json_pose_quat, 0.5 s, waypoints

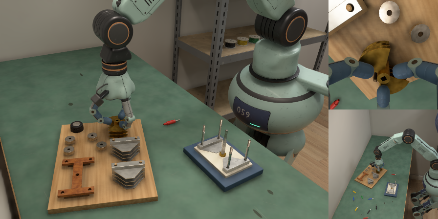R 517 -113 46, 0 0 -100, -3 -100 0, 28, tips 0 -22 133, 19 11 133, -19 11 133. Base. Camera 890 457 497, -59 -62 -52, -74 67 3
{"arm": {"position": [0.517, -0.113, 0.046], "rotation": [0.001, -1.000, 0.014, -0.001], "gripper": 0.028, "thumb": [0.000, -0.022, 0.133], "index": [0.019, 0.011, 0.133], "middle": [-0.019, 0.011, 0.133]}, "base": [0.000, 0.000, 0.000]}

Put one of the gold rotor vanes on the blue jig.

{"arm": {"position": [0.516, -0.114, 0.046], "gripper": 0.018, "thumb": [0.000, -0.017, 0.133], "index": [0.015, 0.008, 0.133], "middle": [-0.015, 0.008, 0.133]}}
